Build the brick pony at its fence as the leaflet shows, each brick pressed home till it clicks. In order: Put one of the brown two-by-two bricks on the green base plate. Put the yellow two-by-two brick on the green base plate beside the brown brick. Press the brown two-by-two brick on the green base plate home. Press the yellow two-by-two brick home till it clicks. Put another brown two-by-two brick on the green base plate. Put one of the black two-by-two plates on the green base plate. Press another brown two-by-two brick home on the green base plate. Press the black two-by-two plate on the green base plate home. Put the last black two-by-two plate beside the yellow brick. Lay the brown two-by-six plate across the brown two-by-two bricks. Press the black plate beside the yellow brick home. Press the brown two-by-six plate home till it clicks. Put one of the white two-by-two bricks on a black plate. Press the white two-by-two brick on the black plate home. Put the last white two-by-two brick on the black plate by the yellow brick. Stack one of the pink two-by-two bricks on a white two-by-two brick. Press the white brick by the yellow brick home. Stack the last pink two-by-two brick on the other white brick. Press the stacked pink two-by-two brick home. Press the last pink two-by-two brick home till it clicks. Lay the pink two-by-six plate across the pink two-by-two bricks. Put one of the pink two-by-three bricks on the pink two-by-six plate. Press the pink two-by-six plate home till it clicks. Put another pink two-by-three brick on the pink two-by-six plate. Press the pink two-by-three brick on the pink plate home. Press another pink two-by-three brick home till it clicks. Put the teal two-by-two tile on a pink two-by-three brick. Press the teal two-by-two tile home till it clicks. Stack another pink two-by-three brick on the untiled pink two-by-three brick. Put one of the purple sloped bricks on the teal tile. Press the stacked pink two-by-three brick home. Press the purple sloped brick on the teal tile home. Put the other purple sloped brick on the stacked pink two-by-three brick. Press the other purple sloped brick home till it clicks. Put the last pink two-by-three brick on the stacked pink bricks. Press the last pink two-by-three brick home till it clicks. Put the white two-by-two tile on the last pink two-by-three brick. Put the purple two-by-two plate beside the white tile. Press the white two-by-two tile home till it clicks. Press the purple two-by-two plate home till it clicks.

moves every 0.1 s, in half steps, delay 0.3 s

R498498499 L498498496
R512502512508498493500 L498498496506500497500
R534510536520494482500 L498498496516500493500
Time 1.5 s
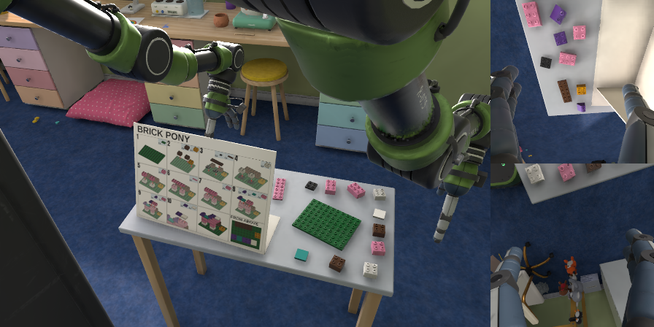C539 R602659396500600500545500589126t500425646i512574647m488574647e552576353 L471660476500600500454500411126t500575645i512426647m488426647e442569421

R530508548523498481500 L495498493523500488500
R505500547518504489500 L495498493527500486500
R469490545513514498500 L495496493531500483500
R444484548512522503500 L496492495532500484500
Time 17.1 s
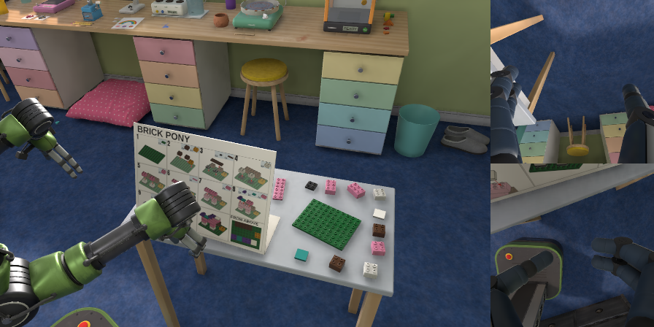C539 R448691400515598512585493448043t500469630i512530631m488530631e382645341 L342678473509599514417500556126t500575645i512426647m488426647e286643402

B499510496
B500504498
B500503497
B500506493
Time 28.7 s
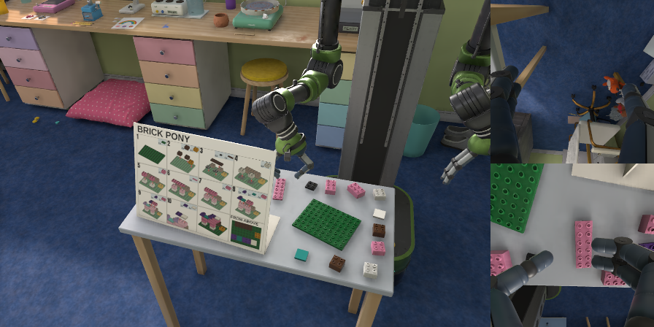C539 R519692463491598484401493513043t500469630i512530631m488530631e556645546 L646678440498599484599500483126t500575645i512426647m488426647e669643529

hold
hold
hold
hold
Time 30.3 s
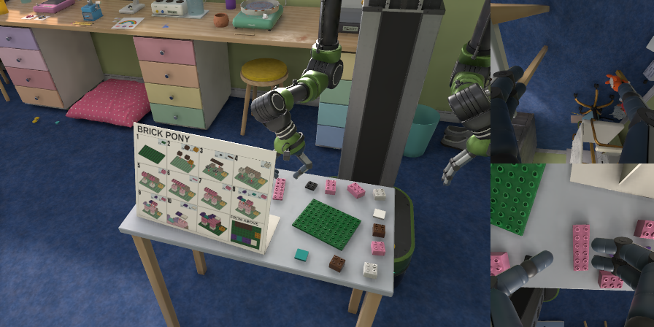C539 R518691463490597480401492510043t500469630i512530631m488530631e557645545 L644678440497599484598500479115t500567646i512434647m488434647e668643526

R456496511484454544500 L406512459503556499500t500489500i500511500m500511500
R459498511491452543500 L406512459503556499500t500489497i500511496m500511496
R462498510495452544500 L408512460503556499500t500489492i500511491m500511491
R464496509501450542500 L406512459503556499500t500488486i500513485m500513485
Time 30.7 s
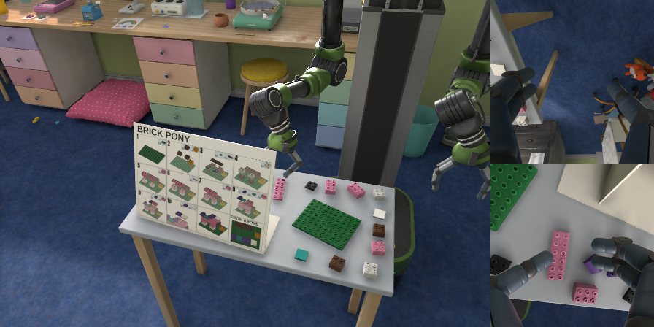C539 R510690464479590461404474491043t500469630i512530631m488530631e561644549 L631680433494599488589499454089t500554646i512448647m488448647e665644518

R469496510506450541500 L406512459502556497500t500488487i500511488m500511488
R471496511510450538500 L406512459502556497500t500498500i500501500m500501500
R471498511516450537500 L406512459501556498500t500496499i500502500m500502500
R472498512518448533500 L406512459501556498500t500501499i500498500m500498500
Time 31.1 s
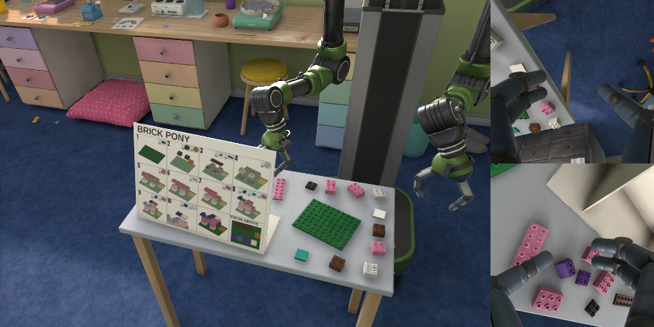C539 R503690466470581450419450467043t500469630i512530631m488529631e563644551 L615682426492599492569500428058t500539638i512464638m488464638e659645510

R473496510521448531500 L406512459501554498500t500498497i500502497m500502497
R473496510524448530500 L406512459501554498500t500496498i500503498m500503498
R472496512528448528500 L407512457499554497500t500494498i500504498m500504498
R471496513532448525500 L407512457499556497500t500495498
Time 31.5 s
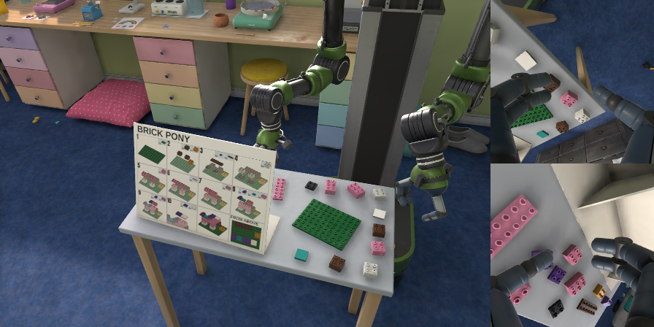C539 R497690467468578447445439443043t500469630i512530631m488530631e562644551 L598685419493600496542500409047t500533633i512468634m488468634e652644501

R473494514534448522500 L406510459499556497500t500495497i500506497m500506497
R470494515536448518500 L406510459499556497500t500503499i500499499m500499499
R469494517539448516500 L406512459499556497500
R468494519541448513500 L408512460499556497500t500504500
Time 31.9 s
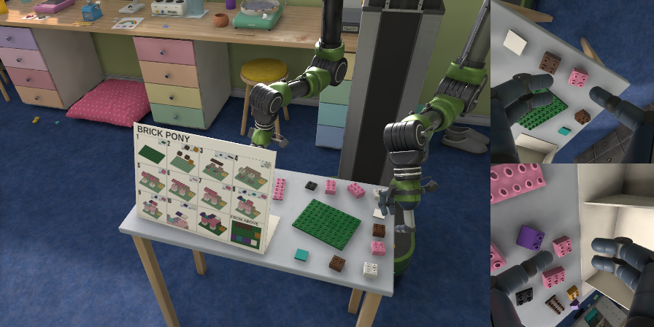C539 R493689469472581449476443421043t500469630i512530631m488530631e560644549 L582687412495600499511500401040t500528631i512471632m488471632e643641492

R466494522544450507500 L408512460498554496500i500499500m500499500
R463494524546450504500 L409514461497554498500
R460494530548450498500 L417518463497550498500
R458494533547452491500 L429524468498542499500
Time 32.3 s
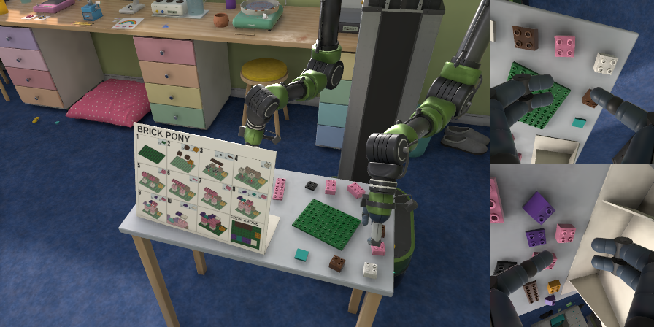C539 R487689472478589460508461408043t500469630i512530631m488530631e556645544 L566690405497600501478501402042t500530630i512471631m488471631e632637483

R454492538547454483500 L450532478498530499500
R451492543544454477500 L472536488
R452492546532450481500 L492530498499508502500
R455492545520444489500 L500514500
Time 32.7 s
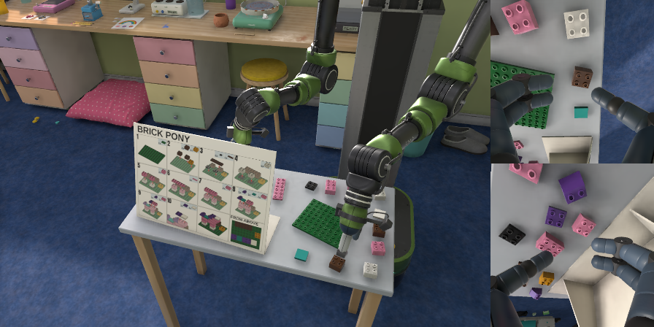C539 R481688477487597480536486408043t500469630i512529631m488529631e550645537 L552693398500600501451501413043t500531629i512471631m488471631e622629474

R461494542509442496500
R468494539503446502500
R476496530500456504500
R482496522500466504500
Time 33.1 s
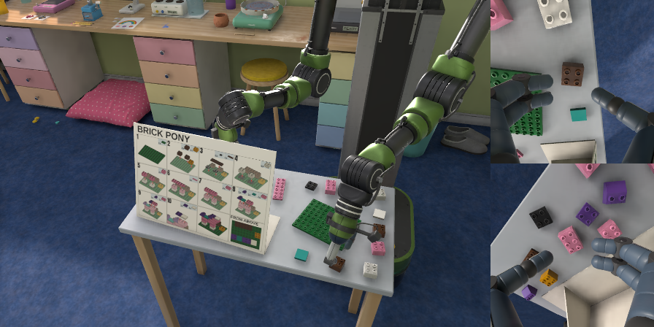C539 R473688484501600498560498420043t500469630i512530631m488530631e544644531 L548698397500600500444500417043t500531629i512471630m488471631e619626471

hold
R496498507499490502500
hold
hold
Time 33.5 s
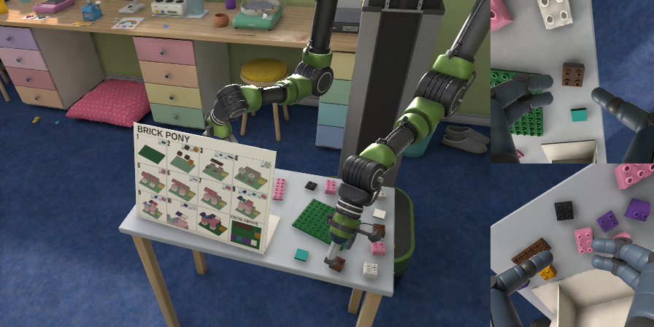C539 R468687489501600500580499440043t500469630i512530631m488530631e546644535 L548698397500600500444500417043t500531629i512471631m488471631e619626471

hold
hold
hold
hold
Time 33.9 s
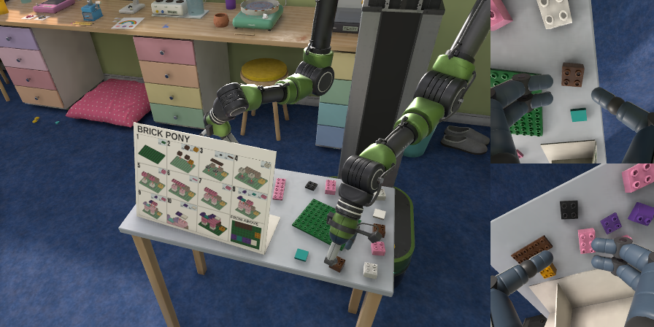C539 R467687490500600500582500443043t500469630i512530631m488529631e547644535 L548698397500600500444500417043t500531629i512471631m488471631e619626471

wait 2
R487500495500494500500 L504508500
R466504487500488500500 L504520500
R440510476500480500500 L503532499
R419514469500476500500 L503538499
R406518466499472502500 L500538500
R402520466499470502500 L502532501t500496500i500504500m500504500
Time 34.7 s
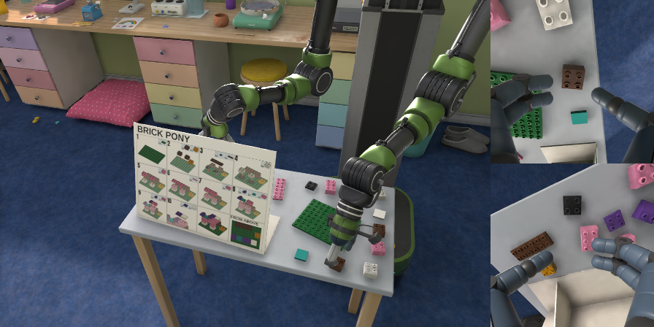C539 R464688489500600500585500447043t500469630i512530631m488530631e545644534 L548700396500600500444500417043t500531629i512471631m488471631e619626470

R410524468499472502500 L502526501t500495500i500505500m500505500
R424528472499476502500 L503520502t500495500i500505500m500505500
R450534482499484502500 L502512501t500495500i500505500m500505500
R474536489 Lt500495500i500505500m500505500
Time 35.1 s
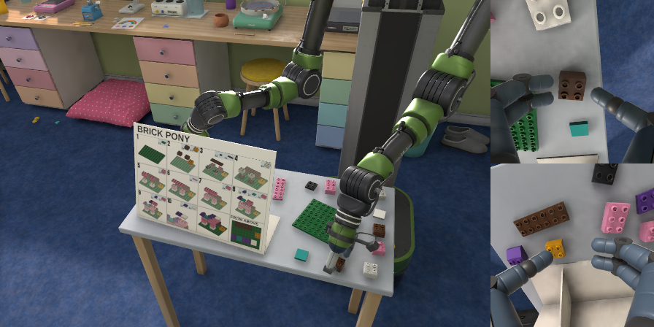C539 R448691483501600500592499461043t500469630i512529631m488529631e535642528 L548706396500600500444500417039t500529629i512472630m488472630e617624469

R492526498499496502500 Lt500495500i500505500m500505500
Lt500499500i500501500m500501500
R502504501 Lt500497498i500502499m500502499
Lt500495497i500503498m500503498
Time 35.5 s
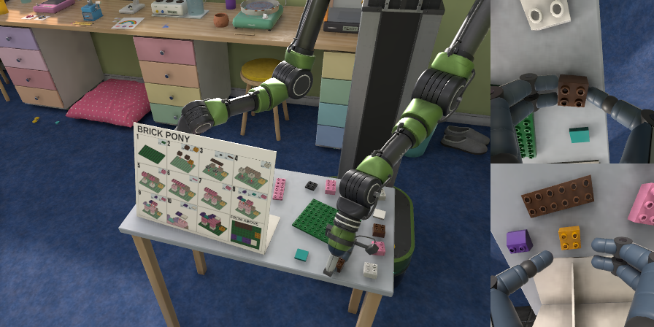C539 R439697480501600500595499469043t500469630i512529631m488529631e527639523 L548709396500600500444500417029t500523630i512478631m488478631e616623468

Lt500493496i500504498m500504498
L503498502i500505498m500505498
hold
Lt500494498
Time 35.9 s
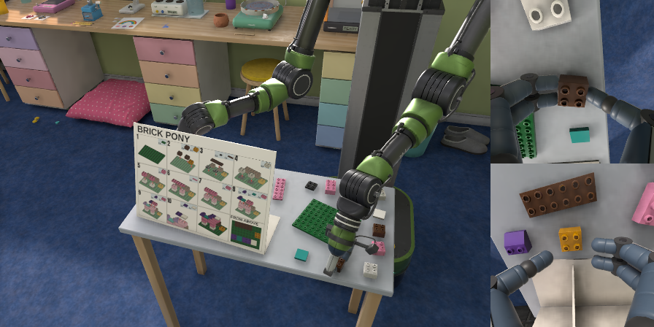C539 R439699480500600500595500470043t500469630i512530631m488529631e527639523 L548709396500600500444500417028t500523629i512478630m488478630e616623468

hold
hold
L502478504
L504460514
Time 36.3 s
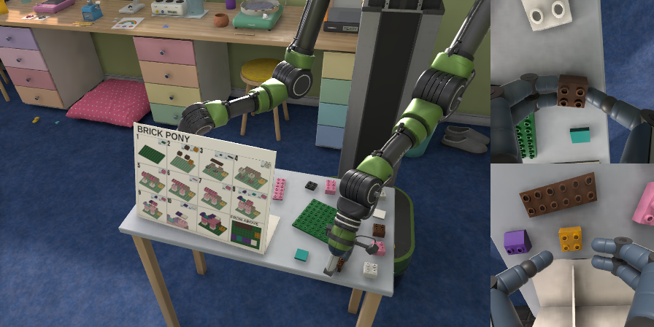C539 R439699480500600500595500470043t500469630i512529631m488529631e527639523 L548709396500600500444500417027t500522628i512478630m488478630e617623468

L511454548
L520460588501502498500
L526472617
L528480630504504498500
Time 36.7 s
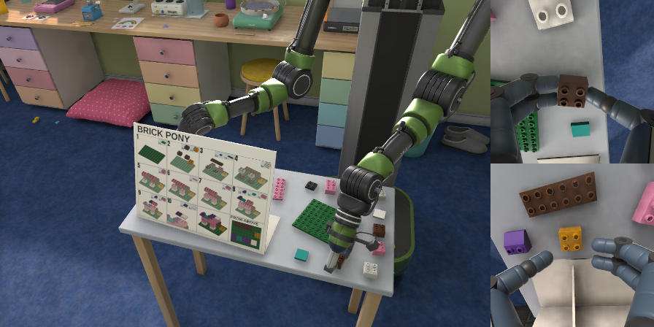C539 R439699480500600500595500470043t500469630i512529631m488529631e527639523 L548705397500600500444500417027t500522629i512478630m488478630e618625469

L531488634
L529492633505502499500
L526496622
L524502606503502499500
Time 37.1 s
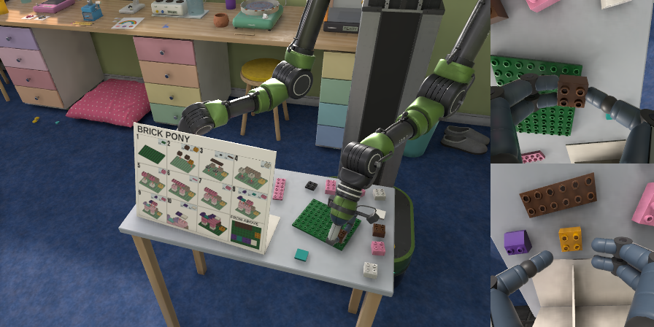C539 R439699480500600500595500470043t500469630i512529631m488529631e527639523 L552700416500600501443501418027t500522629i512478630m488478630e627635483

L517516577503502499500
L511526548
L507524523
R502498501 L504514509
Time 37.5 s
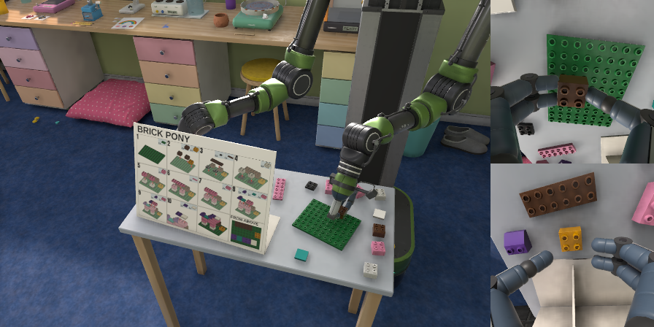C539 R439699480500600500595500470043t500469630i512530631m488529631e527639523 L556700436501600502442502419027t500522629i512478630m488478630e638641495

hold
hold
hold
L502504501500502500500
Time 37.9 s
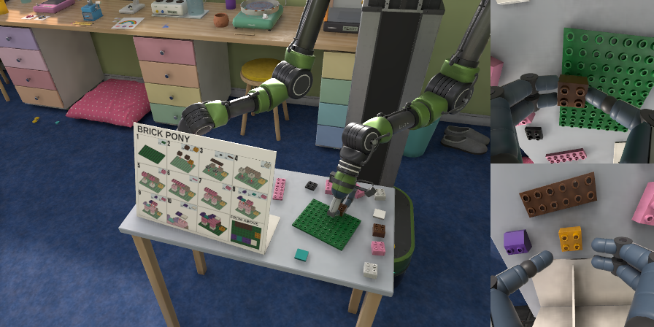C539 R439699480500600500595500470043t500469630i512530631m488529631e527639523 L557704440501600503442503419027t500522629i512478630m488478630e640642498

L502510501
L502512501
L503510502
L503510502
L502510501
L502512501
